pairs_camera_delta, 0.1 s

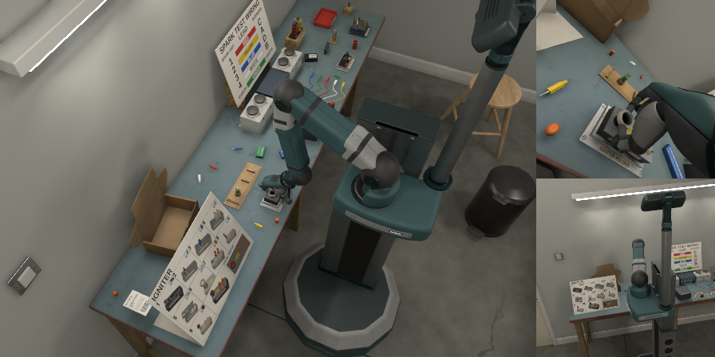R 18 61 1859, 4 51 86, -88 -39 27, 15, tips 17 26 106, 17 67 108, 6 45 63. Base. Camera 1614, 0 -57 -82

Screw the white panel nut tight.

position x=-1 y=+1 z=+2 rotation rx=+0.1 ry=-0.5 rz=+0.6 grip=-15 thumb thumb_x=+0 thumb_y=+1 thumb_z=-1 index index_x=+1 index_y=-5 index_z=-2 middle middle_x=+0 middle_y=+0 middle_z=+0 | base forward=+0 left=+0 turn_left=+0.0
